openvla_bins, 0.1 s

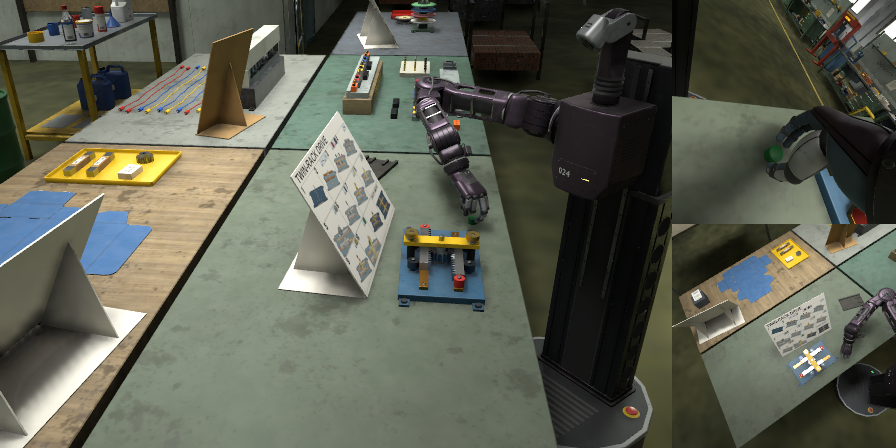R 344 -23 1577, 2 89 46, 60 36 -72, 29, tips 13 18 104, 20 60 105, 5 60 105, -8 34 56, -18 33 50. Base. Camera 739, -2 -89 -46

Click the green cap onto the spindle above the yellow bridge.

128 128 128 128 126 129 68 128 130 128 128 126 128 128 126 128 128 128 128 128 128 128 128 128 128
